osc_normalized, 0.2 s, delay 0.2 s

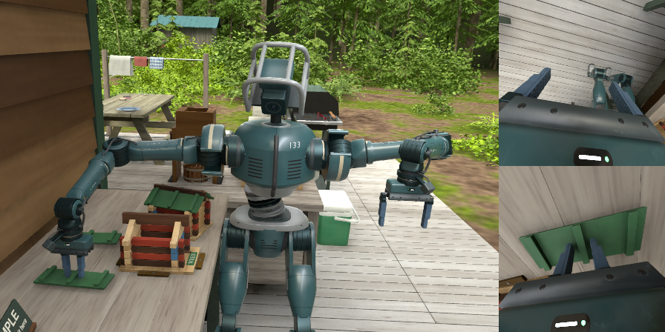R 359 -593 29, -1 0 -100, -9 -100 0, 32. L 362 357 238, 0 0 -100, 0 -100 0, 110. Base. Camera 1485 -73 722, -96 -1 -29, -2 100 4

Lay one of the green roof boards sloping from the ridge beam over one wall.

[0.000, 0.000, 0.000, 0.000, 0.000, 0.000, 1.00, 0.000, 0.000, 0.000, 0.000, 0.000, 0.000, -1.00, 0.000, 0.000, 0.000]
